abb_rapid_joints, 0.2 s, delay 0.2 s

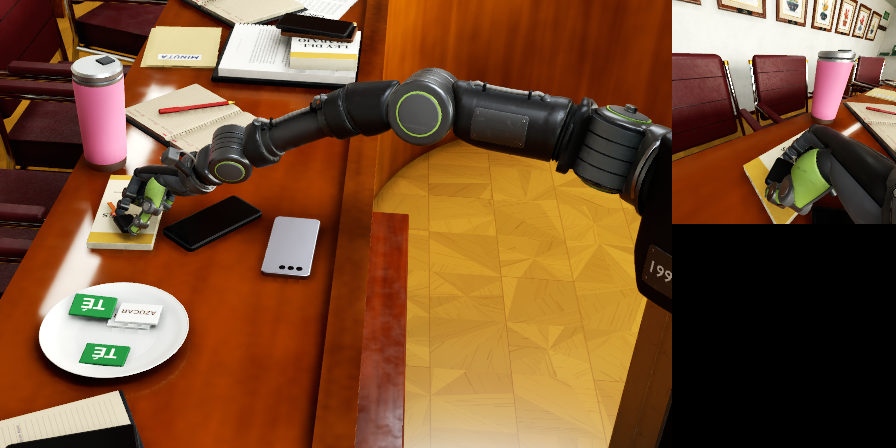R joints 108 61 -4 38 -35 -10 80, 455 -733 36, 62 -10 -77, -17 -98 -2, 26, tips 16 22 113, 17 80 113, 7 50 62, -12 48 56, -26 46 52. Torso joints 676. Camera 1090 443 912, -56 -61 -56, -76 65 4
MoveAbsJ [107.7,61.3,-4.4,38.4,-35.2,-10.4,79.6], vmax, fine, tool0;
g_MoveTo 26.1;
Set_thumb [16.2,22.5,113.2];
Set_index [17.1,79.6,113.1];
Set_middle [6.6,50.0,62.4];
Set_ring [-11.9,47.8,56.1];
Set_little [-26.2,45.7,51.8];
Set_torso [676.2];

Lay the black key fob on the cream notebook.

MoveAbsJ [103.6,61.5,-0.7,35.9,-34.4,-11.3,78.2], vmax, fine, tool0;
g_MoveTo 10.7;
Set_thumb [17.0,29.3,112.1];
Set_index [17.0,77.1,113.1];
Set_middle [6.5,50.0,62.2];
Set_ring [-11.9,47.8,55.6];
Set_little [-26.1,45.7,51.9];
